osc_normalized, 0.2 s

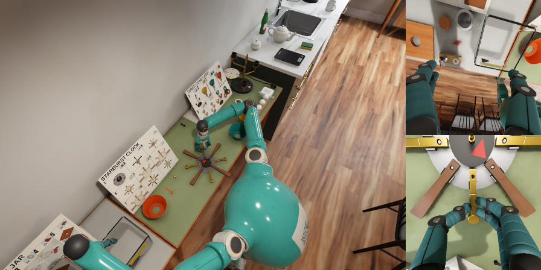R 443 -307 29, 0 1 -100, 78 63 0, 5, tips 0 -12 145, 12 11 146, -12 10 146. L 519 480 291, 0 0 -100, 0 -100 0, 126, tips 0 75 145, 12 -74 147, -12 -74 147. Base. Camera 102 469 1298, 24 -55 -80, -92 -40 0

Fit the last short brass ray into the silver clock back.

[0.001, 0.000, -0.036, 0.000, 0.000, 0.000, 1.00, 0.000, 0.000, 0.000, 0.000, 0.000, 0.000, 0.000, 0.000, 0.000, 0.000, 0.000, 0.000, 0.000, 0.000, 0.000, -1.00, 0.000, 0.000, 0.000, 0.000, 0.000, 0.000, 0.000, 0.000, 0.000, 0.000, 0.000, 0.000]
